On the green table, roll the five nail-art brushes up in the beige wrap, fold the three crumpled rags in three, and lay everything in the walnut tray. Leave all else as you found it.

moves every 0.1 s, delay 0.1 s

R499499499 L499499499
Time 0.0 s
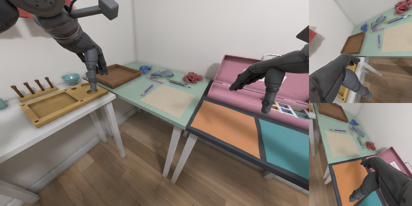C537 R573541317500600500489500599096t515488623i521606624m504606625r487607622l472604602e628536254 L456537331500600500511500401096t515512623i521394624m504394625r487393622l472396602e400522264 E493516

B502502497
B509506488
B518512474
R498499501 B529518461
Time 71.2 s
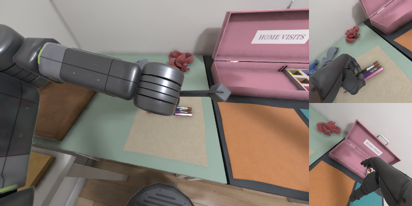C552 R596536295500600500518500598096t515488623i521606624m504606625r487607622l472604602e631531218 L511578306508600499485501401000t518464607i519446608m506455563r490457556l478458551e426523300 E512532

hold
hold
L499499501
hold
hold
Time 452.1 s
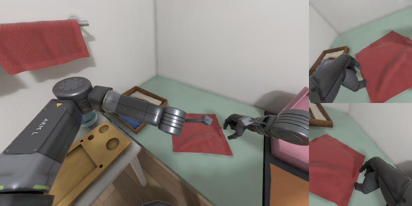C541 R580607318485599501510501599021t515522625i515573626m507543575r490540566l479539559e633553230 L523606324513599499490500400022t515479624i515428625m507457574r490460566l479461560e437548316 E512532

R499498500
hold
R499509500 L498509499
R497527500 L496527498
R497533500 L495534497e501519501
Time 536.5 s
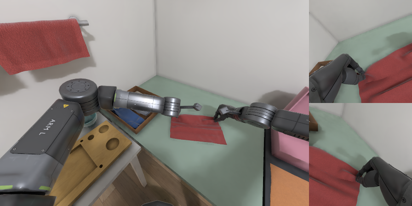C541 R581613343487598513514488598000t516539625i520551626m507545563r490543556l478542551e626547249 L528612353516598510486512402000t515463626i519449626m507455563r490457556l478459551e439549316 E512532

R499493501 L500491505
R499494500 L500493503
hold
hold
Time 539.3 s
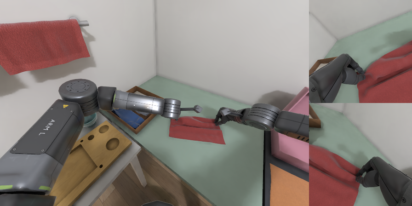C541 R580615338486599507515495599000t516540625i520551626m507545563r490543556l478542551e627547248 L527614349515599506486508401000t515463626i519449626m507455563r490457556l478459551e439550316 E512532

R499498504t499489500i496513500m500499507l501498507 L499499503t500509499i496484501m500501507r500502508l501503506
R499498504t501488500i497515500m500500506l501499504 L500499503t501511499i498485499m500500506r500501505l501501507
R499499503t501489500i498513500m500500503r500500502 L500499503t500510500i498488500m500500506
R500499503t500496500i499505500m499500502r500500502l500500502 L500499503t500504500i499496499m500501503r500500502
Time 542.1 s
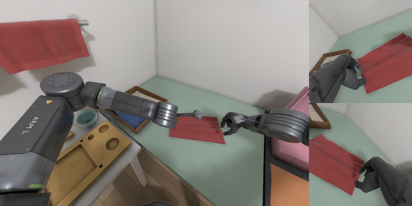C541 R578608320486599504513498599013t515527625i515567626m506543574r490541566l478539560e632545234 L519608331515599501488503401013t515473624i515434625m507457574r490459566l479461560e432544315 E512532

R498510487498499500500 L492509488497500500500
R498507491 L494507491498500500500
R498503495499500500500 L496504495
hold
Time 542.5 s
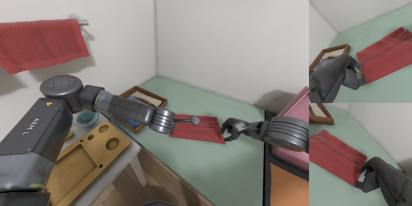C541 R578612316485599502512500599013t515527625i515567626m506543574r490541566l478539560e632547232 L517612327514599499488500401013t515473624i515434625m507457574r490459566l479461560e430546315 E512532

hold
hold
R499507501 L500507500
R499514502e498501507 L501514501
R499514501 L501514500
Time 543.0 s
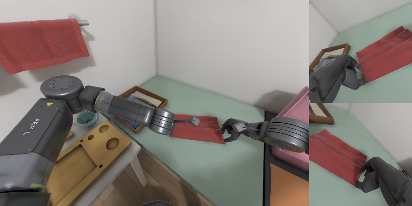C541 R578612317485599502512500599013t515527625i515567626m506543574r490541566l478539560e632547233 L517612327514599499488501401013t515473624i515434625m507457574r490459566l479461560e430546315 E512532

R499506501 L500507500500500500500
R499502499 L499503499
R499501499 L499502499
hold
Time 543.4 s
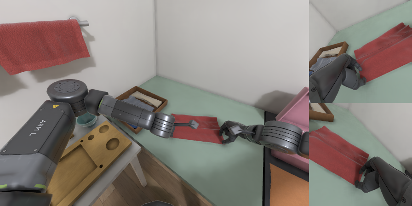C541 R578617317485599502512500599013t515527625i515567625m506543574r490541566l478539560e632548234 L517617328514599499488500401013t515473624i515434625m507457574r490459566l479461560e431549315 E512532

hold
Rt500505500i500494500 Lt500495500i500505500
hold
R499502499t500506500 Li500505500
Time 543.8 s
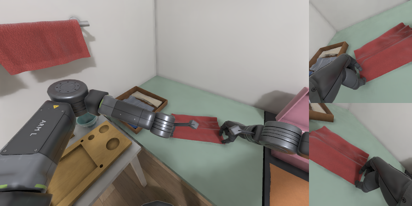C541 R578617318485599502512500599010t515529625i515565626m506543574r490541566l478539560e632548235 L518617328514599498488500401010t515471624i515436625m507457574r490459566l479461560e431549316 E512532

Rt500505500i501494500 Lt500495500i501505500
Rt500505500i501494500 Lt500495500i501505500
Rt500505500i501494500 Li501505500
Rt500505500i501493500 Lt500495500i501505500
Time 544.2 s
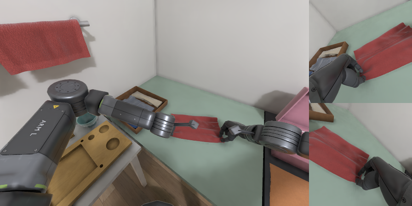C541 R578617318485599502512500599000t515536625i516557626m506543574r490541566l478539560e632548235 L518617328514599498488500401001t515465625i516442626m507457574r490459566l479461560e432549316 E512532

Rt500506500i501494500 Lt499495500i500505500
Rt500506500i501493499 Lt499495500i500505500
Rt500507500i501492498 Lt499494499i500506499
R499502499t500506498r500500499 Lt500493499i501507498
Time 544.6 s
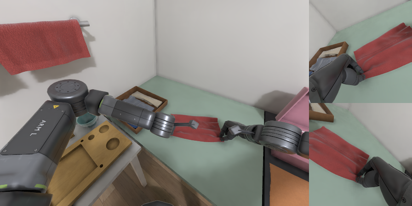C541 R578617318485599502512500599000t515539626i516555627m506543574r490541566l478539560e632548235 L518617328514599499488500401000t515462625i516446626m507457574r490459566l479461560e432549316 E512532

Rt501511496i502487496m500500498r500500498l501500498 Lt500494499i501504499
Rt501514494i503483494m500500497r500500497 Lt500492497i501508497r500500499l500500499
Rm500500497r500500497l501500497 Lt501488496i502513496m500500497r500500497l500500497
Rm500500497r500500497 Lt501486495i503515495l501500497
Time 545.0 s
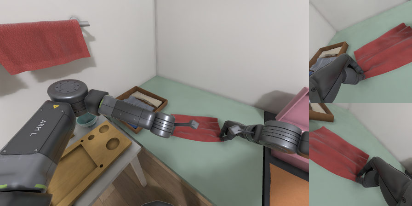C541 R578617318485599502512500599000t516538625i518553626m506543572r490541564l479539558e632548235 L518617328514599499488500401000t515461625i516446626m507456574r490459565l478461559e432549316 E512532

Rm500500497r500500497l501500498 Lm500500497r500500497
Rm500500497r500500497l501500498 Lm500500497r500500497l501499497
Rm500500497r500500497l500500498 Li501514495m500500497
Rm500500497l500500498 Lm500500497r500500497
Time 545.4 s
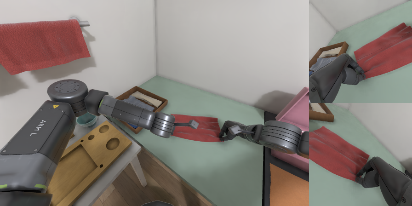C541 R578617318485599502512500599000t516538625i519553626m506544568r490540561l479540555e632548235 L518617328514599499488500401000t516462625i518447626m507456570r490459561l479460556e432549316 E512532

Rm500500497r500501497l500500498 Lm500500497r500500497l500500498
Rm500500497l500501498 Lm500500497l500500498
Rm500501498r500501498l500501498 L498502499m500500497r500499497l500500498
Rm500501498 Lm500500497l500499498
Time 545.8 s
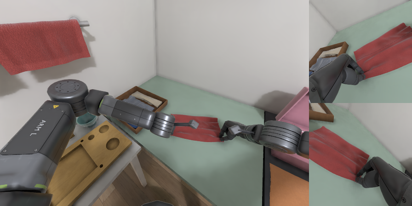C541 R578617318485599502512500599000t516538625i519553626m506544564r490541558l479540553e632548235 L518617328514599499488500401000t515462625i517447626m507456566r490459558l479460553e432549316 E512532

Rr499501499l500501499 Lm500499498
Rl500501499 Lr499499499
Rr500501499 Lm500499499l500499499
Rr500501499 Lr500498499
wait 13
R499498499t500520493i501480492 L498499499t501481493i503519493
R500495501t501522492i502479491 L499495500t501479492i503520492
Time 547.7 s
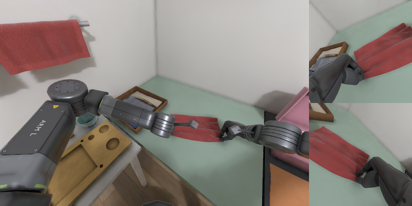C541 R578617318485599502512500599000t516538625i519553626m506545563r490543556l478542551e632548235 L518617328515599499488500401000t515462625i517447626m507455563r490457556l478458551e431549316 E512532

R500490504499500500500 L499491503499500500500
R501486506498500500500 L500486505497500500500t501479492
R501484509496500500500 L501484508495500500500
R501485511494500500500 L502484511494500501500e500488499
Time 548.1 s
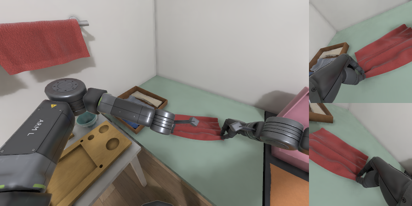C541 R578614319485599500512502599000t515539625i516553626m506545563r490543556l478542551e632546235 L517614329514599497488498401000t517462625i519447626m507455563r490457556l478458551e431548315 E512532

R502486515494500501500 L502486515494500501500
R502488518494500501500 L502487518494501501500
R503490520494501501500 L502490519494501500500
R502492520494501500500e489491523 L502493520494500500500
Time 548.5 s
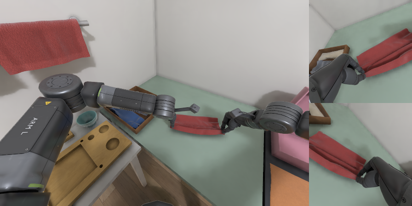C541 R579609324484598492512510599000t515539625i516553626m506545563r490543556l478542551e629543240 L519609334513599489488490401000t517462625i519447626m507455563r490457556l478458551e431544315 E512532

R502496521494500500500e489491522 L503497520493500500500
R502498521494500500500 L503499521493500501500
R503502520494500501500 L502503520494500501500
R503504519494501501500 L502504519494500501500
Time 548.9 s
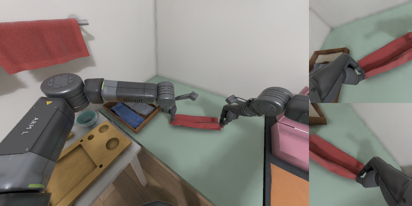C541 R580607333483597483513520597000t515539625i516553626m506545563r490543556l478542551e624539251 L520607342512597478488479403000t517462625i519447626m507455563r490457556l478458551e433545315 E512532

R503507516494501501500 L502507516494501501500e510504501
R502507514494501500500 L502507514494501500500e513505502
R502507512494500500500 L501508512494500500500
R501507511494500500500 L501508509494500500500
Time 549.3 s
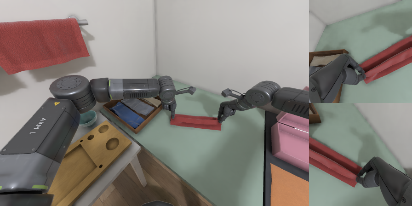C541 R582609339482595476513527595000t515539625i516553626m506545563r490543556l478542551e621540256 L521609348511595471487472405000t517462625i519447626m507455563r490457556l478458551e436546315 E512532

R501506508494500501500 L500506508494500501500
R500505505495500501500 L500504505494500501500
L500502502
R499500500499500500500
